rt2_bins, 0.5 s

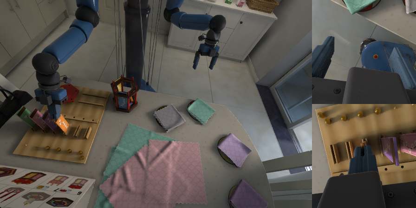R 590 -404 164, 41 -10 -91, -26 -97 -1, 4. L 365 340 243, 26 0 -97, 0 -100 0, 94. Base. Camera 965 -120 768, -55 22 -81, 16 98 15

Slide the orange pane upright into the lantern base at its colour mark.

0 125 134 171 128 129 130 255 128 128 128 128 128 128 0 128 128 128
